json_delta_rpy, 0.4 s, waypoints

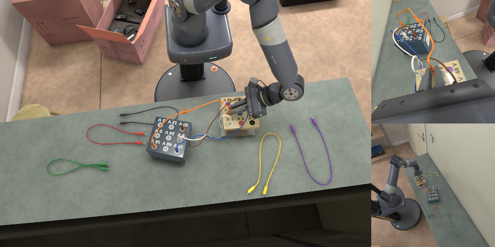R 452 123 135, -4 -76 -65, -100 5 0, 10. Base. Camera 811 -22 968, -36 -4 -93, 9 99 -8

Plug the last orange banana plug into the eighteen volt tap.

{"arm": {"position": {"x": -0.8, "y": -0.6, "z": -10.4}, "grip": 0.00}, "base": {"forward": 0.1, "left": -0.1, "turn_left": 0.0}}
